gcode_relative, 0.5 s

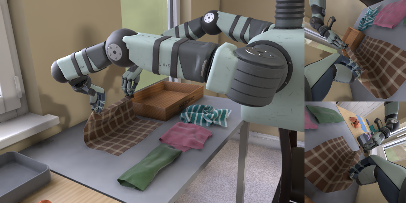R 642 -94 871, 16 5 -99, -1 100 5, 0, tips 12 37 102, 17 48 105, 3 46 105, -10 41 102. L 634 110 867, 13 -5 -99, -4 100 -5, 0, tips 13 -39 102, 18 -47 105, 3 -46 104, -10 -42 103. Base. Camera -79 778 1223, 54 -77 -33, -82 -56 -4

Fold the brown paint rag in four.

T1 G91 G1 X-23.1 Y0.0 Z-37.8 A0.2 B2.2 C0.1 S0.0
T2 G91 G1 X-23.7 Y0.8 Z-37.1 A0.1 B2.1 C0.1 S0.0
